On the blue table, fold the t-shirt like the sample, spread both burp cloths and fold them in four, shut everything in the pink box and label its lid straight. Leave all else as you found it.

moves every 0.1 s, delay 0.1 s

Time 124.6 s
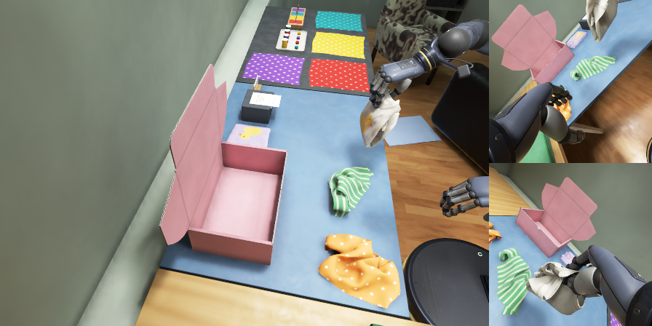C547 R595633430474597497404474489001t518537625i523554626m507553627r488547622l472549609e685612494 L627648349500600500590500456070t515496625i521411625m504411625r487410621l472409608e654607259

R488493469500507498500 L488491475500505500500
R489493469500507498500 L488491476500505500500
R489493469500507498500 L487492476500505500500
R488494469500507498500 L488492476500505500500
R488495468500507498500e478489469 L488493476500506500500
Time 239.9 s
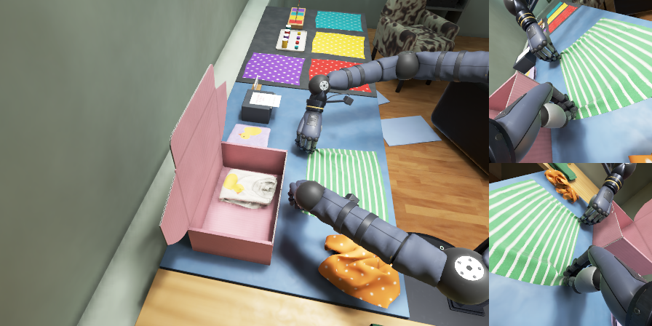C547 R557692444500600500471500404000t514540625i521552626m506548626r488547622l472549610e636636488 L545693382501600500489500401000t515453623i523444627m506453624r488453622l472451610e596633306

hold
hold
R499501501 L498500500
R498501501 L498500500
hold
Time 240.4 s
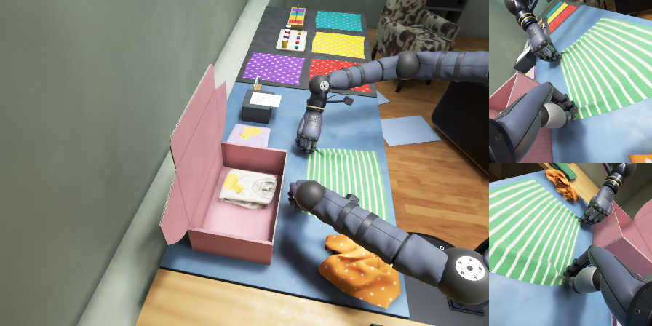C547 R557692445500600500471500404000t514540625i521552626m506548626r488547622l472549610e637636489 L545693382500600500489500401000t515453623i523444627m506453624r488453622l472451610e596633306

hold
hold
R501500501500499500500t505536481i498480490m499490494r500502500l500502500 L500500499500501500500t505471483i497523489m499506496r500498500l500498500
R501500502t503516493i499495497m498503498r499511501l498509501 L500500498t502491494i498509495m499495500r499489501l499493500
Rt501493499i500512500m498516499r499520500l499521501 L499500498t501514500i499492498m499480503r499480500l499483501
R500501502t500483500i500516500m500519499r500520500l500522500 L499500498t501524502i500485500m500478502r500477501l500480500
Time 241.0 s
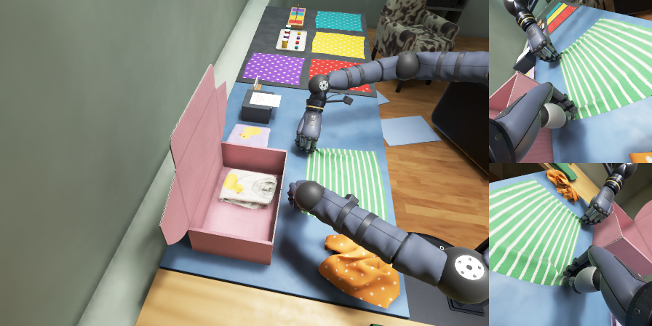C547 R557692445500600500472500404000t514540624i521553626m505550626r487550622l472552610e636636488 L545693382501600500488500401000t514453623i521443627m504452624r487450622l472448610e596634306

R501500502500499500500t500479501i500518499m500518500l502513499 L500500498t501527503i499486499m500482502r501487499l501486499
R501499502t500487500i500510499m500509500r501506500l502505498 L500500498t500515501i499492499m500491499r501495499l501493499
R501499502t500496500i500503499m500503500l501501499 L500500498500501501500t500504500i500499499m500498499l501497499
R500500502t500501500i500499500 L500500498t500499500
R501500502499499500500 L500500498l500499500
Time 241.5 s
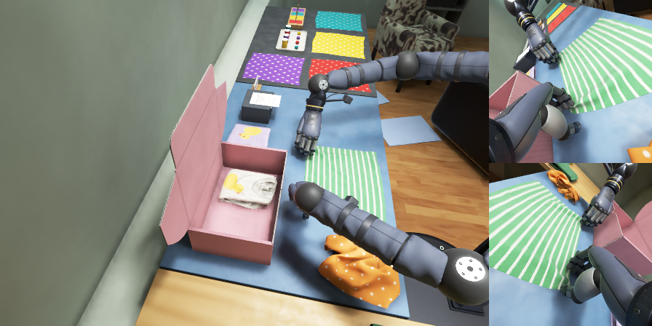C547 R558693446500600500472500404034t515522624i521571625m504571625r488571622l473572609e637636488 L544693381500600500488500401035t515478624i521428625m504429625r488430621l472428609e596634306

L500500498t500499500
R501500502 L500500498
L500499498499501500500
hold
L500500500500500500500
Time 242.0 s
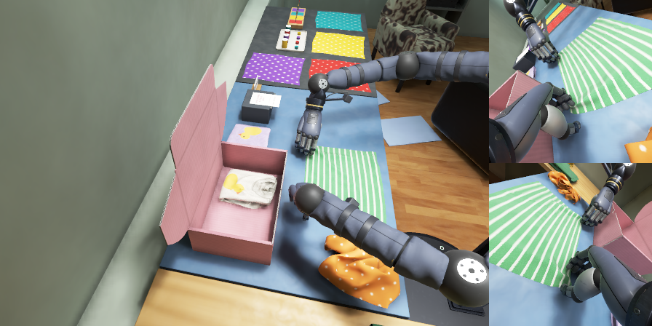C547 R558693447500600499473499404032t515523624i521570625m504571625r488571622l473573609e637636489 L544693380500600500487500401033t515477624i521429625m504430625r488429621l472427609e596633305

hold
hold
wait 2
R500499500
R501499500 L501499500
R501499500
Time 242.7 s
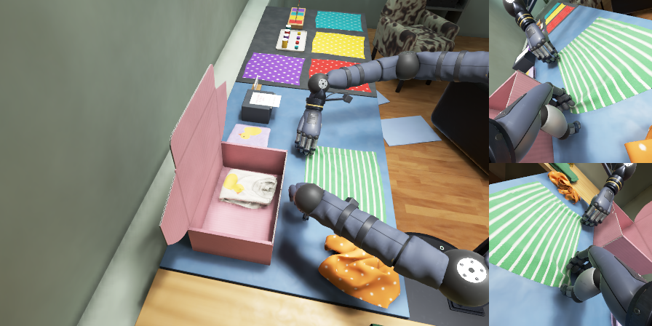C547 R558693447500600499473499404032t515523624i521570625m504571625r488571622l473573609e637636489 L544693380500600500487500401033t515477624i521429625m504430625r488429621l472427609e596633305

hold
hold
R500495502 L500495500
R501489505501500500500e500491505 L500489500
R501487506 L500487500
R501488505 L500488500
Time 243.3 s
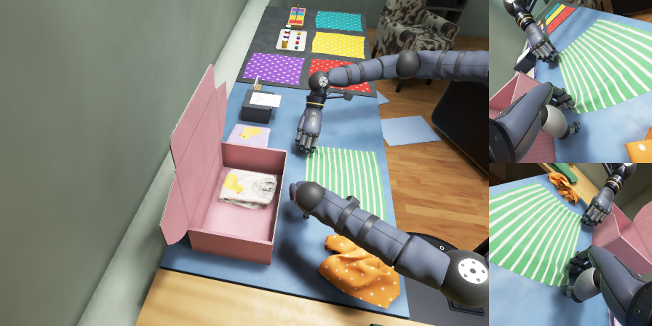C547 R558690448500600500473500404032t515523624i521570625m504571625r488571622l473573609e637634490 L544690380500600500487500401033t515477624i521429625m504430625r488429621l472427609e596632304

R500493503 L500493500
hold
hold
Li500501500
Rt500502500i500498500m500497500r500498500l500498500 L500500502t500498500i500503500m500502500r500502500l500502500
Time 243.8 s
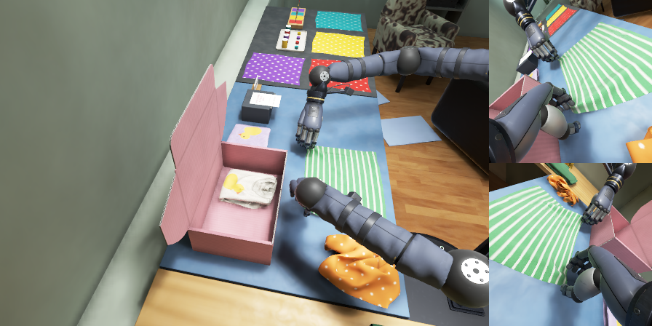C547 R558687449500600500473500404032t515523624i521570625m504571625r488571622l473573609e637632491 L544687380500600500487500401033t515477624i521429625m504430625r488429621l472427609e596631304

R500500498t501508499i500497500m500499500 L500499507t501492499m500501500r500504500l500505500
R498500497t500501500i500498500m500498500 L501499512t500498500m500501500r500501500l500501500
R498501497t501508498i500496499m500498499 L501500513501499500500t500491498i499504499m500502500r500504500l500504500
R498501498t500497500i500500501m500499500 L501500512t499502500i499500500m500500501r500499500l500499500
R499502498i500501501 L501500508
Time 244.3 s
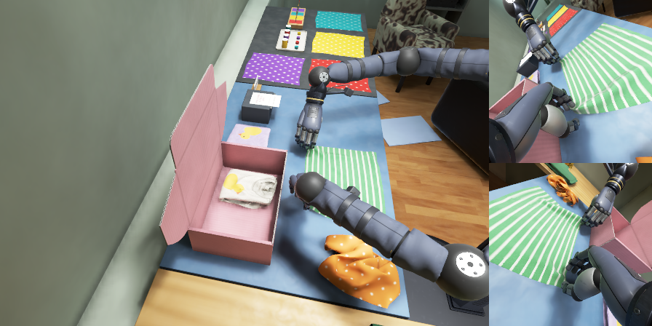C547 R557687448500600500473500404022t516530623i521566625m504568624r488569622l473571609e637633490 L544687385500600500487500401022t515470623i521433625m504432625r488433621l472431609e595631307

R499502499t499495501 L501501504t500505501i500498501
R500505500 L500505501
R500508500 L500509501
R500512500 L501513501
R500512500 L501514500
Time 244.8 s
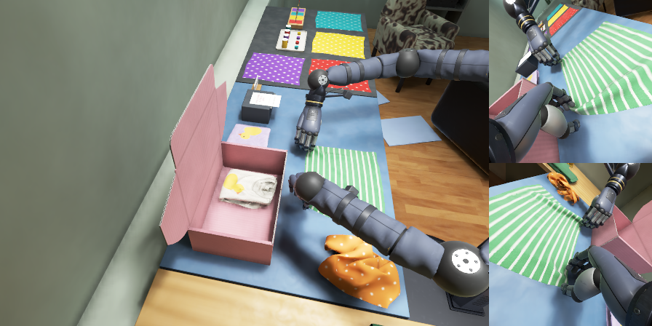C547 R557690448500600500473500404028t515525624i521568626m504568625r488569622l473571609e636634489 L545690387500600501488500401028t515474624i521431626m504431626r488431621l472430609e595633309

R500508500 L500509499
L500502500500500500500
L500500500
hold
Li501501499
L500501500
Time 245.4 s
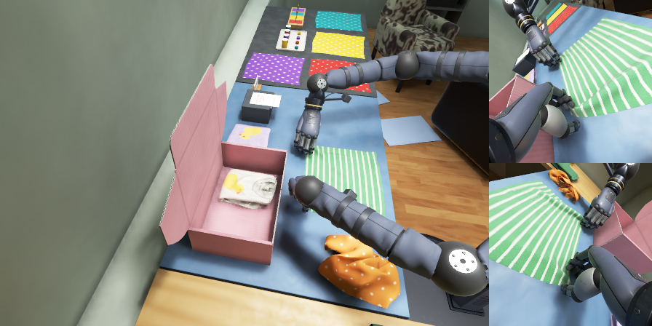C547 R557693448500600500473500404028t515525624i521568626m504568625r488569622l473571609e636635488 L545693387500600500487500401028t515474624i521431626m504431626r488431621l472430609e595635310

R500501500 L500502500
R501502500 L500503500
R501502500 L501504500i500499501
R500503500i500500499
L500505499i499498501
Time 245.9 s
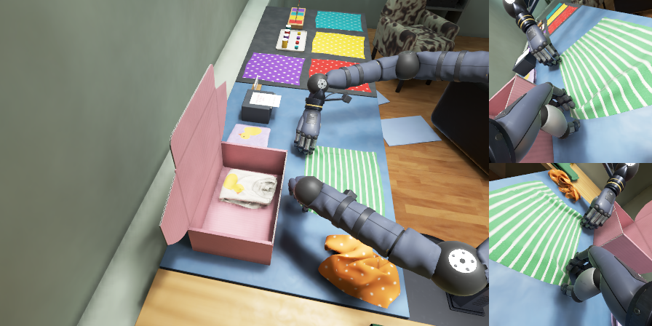C547 R557693448500600500473500404028t515525624i521568626m504568625r488569622l473571609e636636488 L545693387500600501488501401027t515475624i521433625m504431626r488431621l472430609e595635310

L500505499
Ri500501500
Rt500504499i500500501r500495500l500495500 Li500497501
Rt501509499i500497500m500498500
Rt501514497i500494499m500497499
Rt501515496i500492498m500495499r500498500l500498500 Lt500496500i500502501m500505500r500504500l500504500
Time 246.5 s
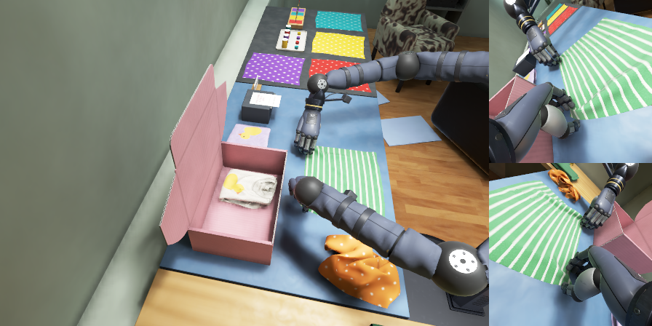C547 R557694448500600500473500404024t515529623i521567625m504568625r488565622l472567609e636636488 L545693387500600501487501401027t515475624i521433625m504431626r488431621l472430609e595635310

R500503501t502523491i499487496m500492498r500497500l500498500 Lt500495500i500504500m500506499r500505500l500505500
Rt503526487i499484494m500490497l500497500 L500504499i500505500m500506499l500505500
R499503501t503520490i500486495m500491497r500497500l500497500 Lt500496500i500506500m500506500r500505500l500505500
Rt503519490i500485495r500497500l500497500 Lt500496500r500505500l500505500
Rt503520490i499484495m501493498l500497500 Li500501499m500505500r500505500l500505500
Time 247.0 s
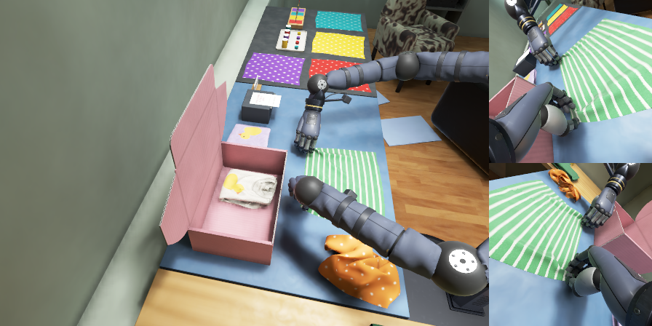C547 R557694448500600500473500404000t516546619i521560623m504560623r488561622l472563609e636636488 L545693387500600501487501401017t515470624i521436626m504438625r488437621l472436609e595635310

Rt503520489i499482494m501492497r500497500l500497500 Lt500496500m500506500r500505500l500505500
Rt503521488m501491497 Lt500496500r500505500l500505500
Rt503522488i499481493m500491497r500497500l500498500 Lt500496500i501500500m500505500r500505500l500505500
R500504500l500498500 Lt500495500i500499500m500506499r500505500l500505500
Rt503523487i499481492m500491496 Lt500495500m500506500r500505500l501506500
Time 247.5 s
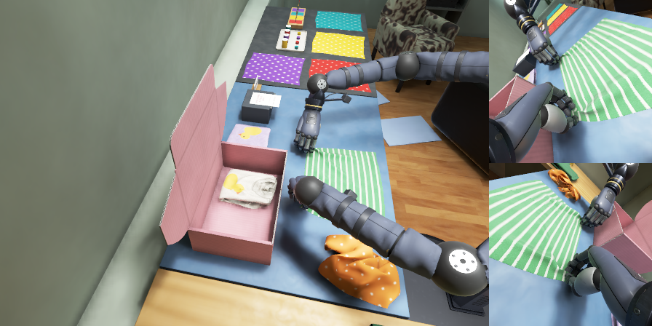C547 R557694448500600500473500404000t517546620i521560624m505559624r488557622l472559609e636636488 L545693387500600501488501401008t515464624i521436625m504446626r488445622l472444609e595635310

Rt504524487i500480492r500498500l500498500 Lt500495500m500505500r500505500l501506500
Lt500494500i500499501m500504500r500505500
Lt500493499
Ri502479492m501491496 Lt500492499
L499505500t500491497i500504499m500504498r500497500l500497500
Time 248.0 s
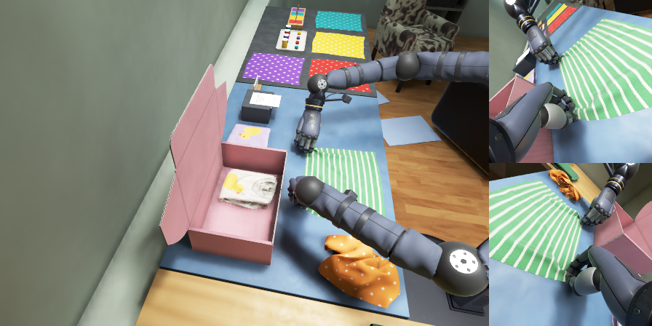C547 R557694448500600500473500404000t515546620i517560625m504558624r488554622l472556609e636636488 L545693387500600501488501401002t515460625i521434626m504451627r488453622l473451609e595635310

Lt502477490i500512496m501508495r500497500
Rt503525486m500490496l500499500 Lt504466481i500519493m501511493r500498500
Lt504467479i499520492m501511493
Ri499479491r500499500 Lt504470481i499519493m500509495
R501504500i499478491
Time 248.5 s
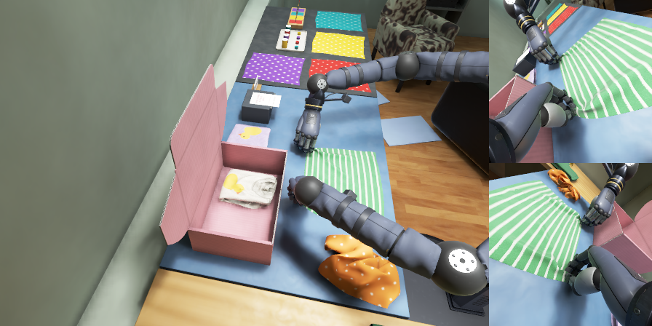C547 R557694448500600500473499404000t517546620i521560625m504558625r488554622l472556609e636636488 L545693387500600501488501401000t517449622i522437625m506456624r488450622l473448609e595635310

Rm500490495
Lt503472482
hold
Rt503526486 Lm500503498
Rl500499500
hold
Ri498477491m501489495r500499500
R500504500
Rt503526485
Ri498477490 L500503499
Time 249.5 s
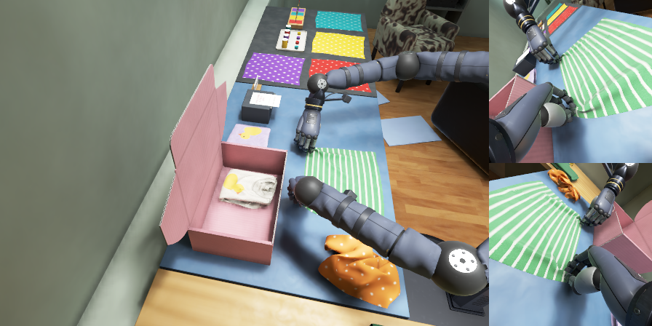C547 R557693448500600500473500404000t517546621i521560626m503557625r488552622l472554609e636636488 L545693387500600501488501401000t517447621i522437625m505460621r488450622l473448609e595635310

Rt503527484r500499500l500499500
L500504499
R501504500
hold
hold
R503494501 L502494498
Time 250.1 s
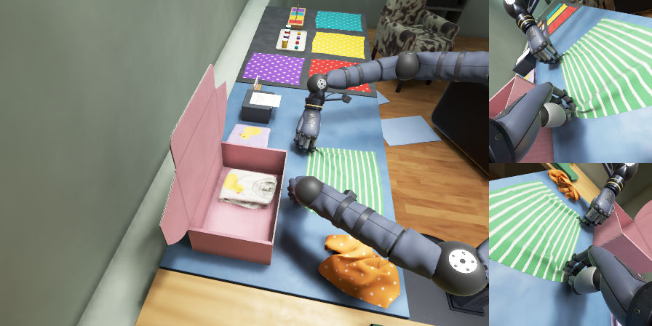C547 R557693448500600500473500404000t519546621i526559626m503556625r488551622l472553609e636636488 L545693387500600501488501401000t517447621i522437625m505460621r488450622l473448609e595635310

R506484501501499499500 L505484496499501499500
R507477500i494479491m502490496 L507478496499501500500
R510478498501500501500 L509478497
R513480498501500502500 L512480497500500502500
R514481498501500503500t503524486i491484493m500489495r500499500l501499500 L514481497500500503500
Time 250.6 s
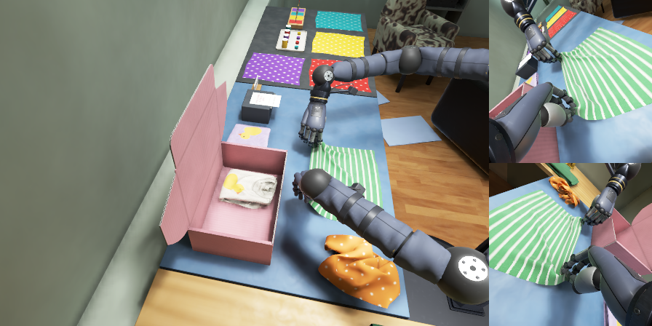C547 R561685448499600501474501404000t517550620i529553624m505557625r488551622l472553609e639633492 L548685385500600500487500401000t517447621i522437625m505460621r488450622l473448609e595632305

R516482498501500504500 L516482496500500504500
R519484497500500504500i493483492m500488494 L518484495501500504500
R521487496500500504500t506523486i498479490r500499500l500499500 L520486495501500504500e506491478
R520489496501500504500 L520488495501500504500
R520490496501499504500i500478490e517492513 L520491495501500504500
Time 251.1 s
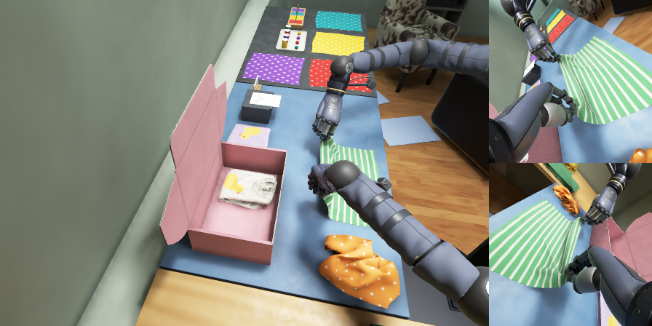C547 R570676447492600503474501404000t512551619i521557626m502558626r488550622l473552609e648630501 L557676383492600501487500401000t516447621i522437625m505461621r488450622l473448609e598628294

R521492496501499504500 L521493495500500504500
R522493496501500504500 L522493495500500504500
R524494496501500504500 L523493495501500504500
R524495496501500505500 L524495495501500505500
R523497495501500504500 L523497495501500504500
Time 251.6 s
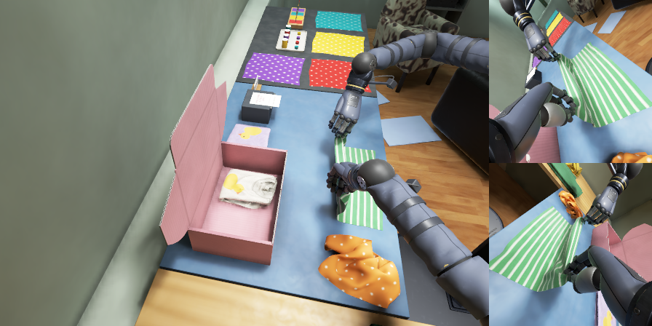C547 R582672445483598505474501403000t512551619i521556625m502557626r488550622l473552609e658627508 L569672380483599502487499401000t517447621i522437625m505461621r488450622l473448609e602625285

R515499496501500502500 L514499497
L505500499
L500501500500500500500
hold
hold
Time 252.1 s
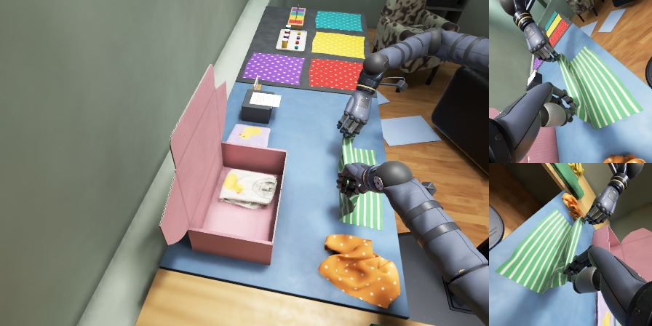C547 R587671443481598506474501403000t512551619i521556625m502557626r488550622l473552609e664626510 L574671379480598502487500401000t517446621i522437625m505461621r488450622l473448609e605625280

hold
hold
hold
R509501499500500504500 L509501498500500504500
R519502497501500507500 L519502495500500507500
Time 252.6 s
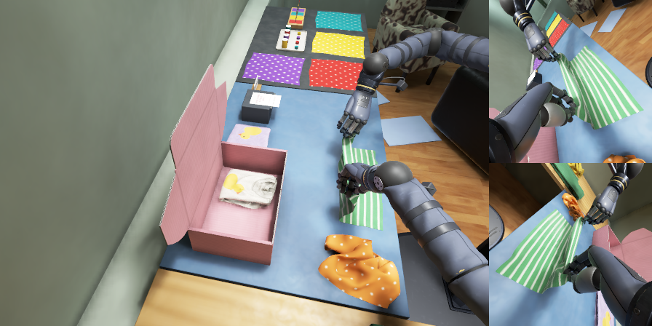C547 R587671443480598506474501403000t512551619i521556625m502557626r488550622l473552609e664626510 L574671379480598502487500401000t517446621i522437625m505461621r488450622l473448609e605625280

R524503496502500508500 L524503494501500508500
R523504496502500508500m503486494 L523505495502500508500t504474483
R521507496502500508500 L521507495501501508500
R519508497501500507500 L520508495501501508500
R519508497501500507500 L519507496501500508500e509503490
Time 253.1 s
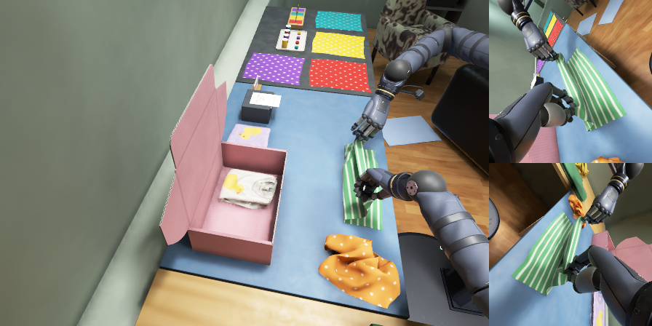C547 R598674441465593510474500403000t513552619i521556625m504558627r488550622l473552609e676625514 L585674377465594504486499401000t516446621i522437625m505461621r488450622l473448609e610626274

R519508497502500507500 L519509496501500507500
R519511496502500507500 L518511496501500507500
R517513497502500506500 L517514495501500507500
R516515497501500506500 L516515495501500507500
R515516497501500507500 L515516496501500506500
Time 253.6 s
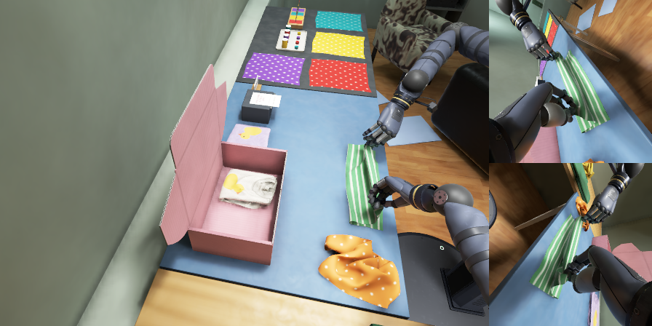C547 R608679440454588513474500404000t513552619i521556626m504558627r488550622l473552609e686624516 L595680374452588506487500401000t516446621i523437625m505461621r488450622l473448609e616631269

R514517497502500507500 L514517497501500507500
R513518498502500507500 L512518498501500508500
R511519498502500508500 L511519498501500508500
R509519498502500507500 L509518498501500507500
R505511499502500504500 L506511498
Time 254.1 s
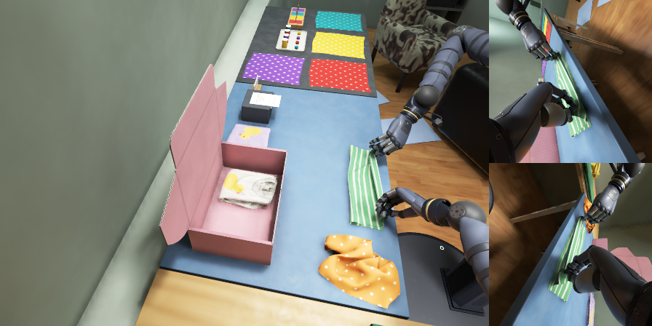C547 R614689439442580515474499404000t513552619i521556626m504558627r488550622l473552609e693626516 L601689373441580508487500401000t516446621i523437625m505461621r488450622l473448609e623639267

R502504500501500502500 L502504499500500502500
hold
hold
R495492501500500498500 L495492501500500498500
R490484502500500496500 L491485502500500496500
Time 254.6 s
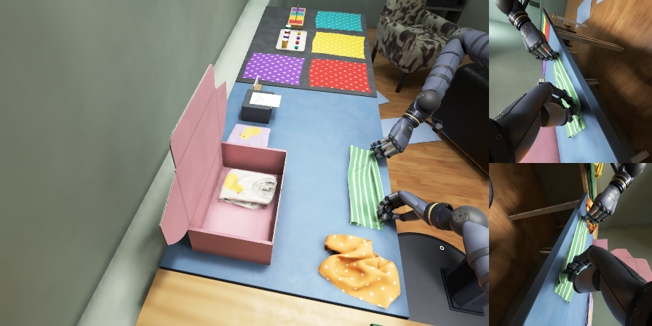C547 R615691439441579516474500404000t513552619i521556626m504558627r488550622l473552609e694628516 L602691373439579508487500401000t517446621i523437625m505461621r488450622l473448609e625642266

R487482502499500496500 L488482503499500496500
R487484502499501496500 L487484503499500496500
R487485503499501496500 L487484504500500496500
R486485503499500496500 L486485503500500496500
R485486503499500496500e487493501 L485486503500500495500
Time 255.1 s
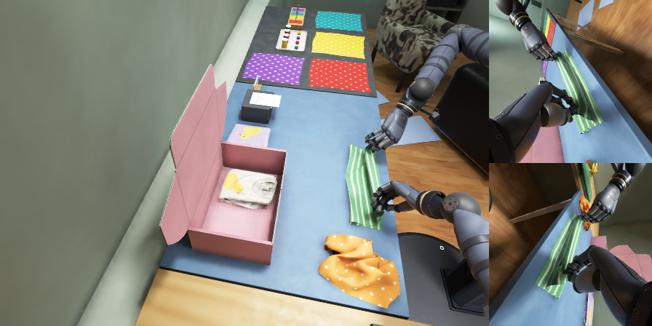C547 R609682440447584515473500404000t513552619i521556626m504558627r488550622l473552609e689625516 L595682375445583507487500401000t516446621i523437625m505461621r488450622l473448609e619636268

R484486503499500496500 L484487503499500495500
R483487504499500496500 L483487504499500496500
R483489504499500496500 L483488504500500496500
R483490504499500496500 L482490504500500495500e490487506
R482491504498500496500 L481492503499500495500
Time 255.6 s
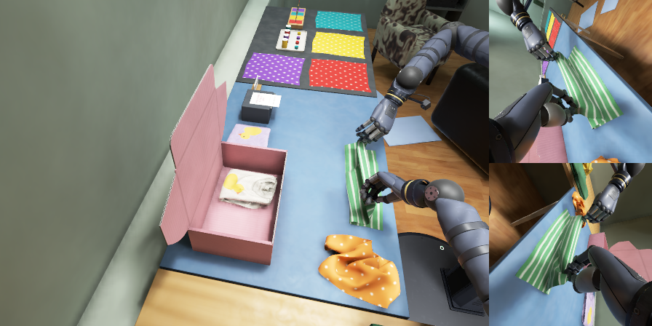C547 R600675442454588513473500404000t513552619i521556626m504558627r488550622l473552609e682623516 L587675376452588507487500401000t516446621i523437625m505461621r488450622l473448609e614629270

R481493504498500495500 L481493503499500495500
R480494504499500495500 L481494504499500495500
R480495504499500495500l500499500 L480495504500500495500
R481496504498500495500 L481496504500500495500
R488498503499500497500 L488498502
